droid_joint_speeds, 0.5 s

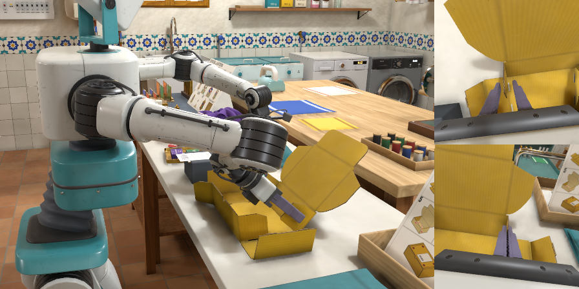R joints 84 39 -114 122 -160 75 -75, 523 -149 55, 74 -1 -67, -1 -100 0, 2. L joints 91 21 -102 84 -91 77 -117, 513 83 59, 5 0 -100, -1 -100 0, 34. Torso joints 351. Base. Camera 1 -1149 578, 28 91 -29, 96 -29 1

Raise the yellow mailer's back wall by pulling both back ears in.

[0.00, 0.00, 0.00, 0.00, 0.00, 0.00, 0.00, 1.00, 0.00, 0.00, 0.00, 0.00, 0.00, 0.00, 0.00, 1.00, 0.000, 0.000, 0.000, 0.000]
